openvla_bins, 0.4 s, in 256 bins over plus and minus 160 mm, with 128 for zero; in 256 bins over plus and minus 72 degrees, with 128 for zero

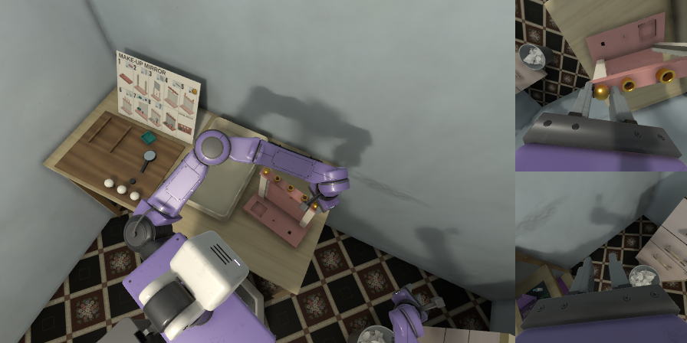R 521 410 950, 54 -4 84, 58 74 -33, 30. L 200 114 956, -4 44 90, -44 -81 38, 33. Base. Camera 1935, 4 -44 -89

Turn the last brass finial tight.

128 128 128 128 128 128 80 128 128 128 132 90 53 91 128 128 128
